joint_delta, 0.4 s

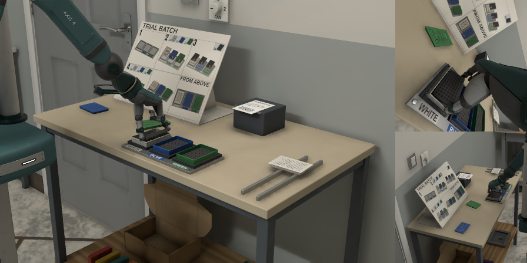R joints -73 15 128 -4 -25, 207 466 44, 27 2 -96, -4 100 1, 58, tips 15 -2 125, 15 96 127, 6 45 63. Torso joints 529. Base. Camera 1305 -456 581, -66 66 -35, 71 71 0

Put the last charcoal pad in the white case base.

R501500500500499502t500497500i500503499m500500500 B500500500
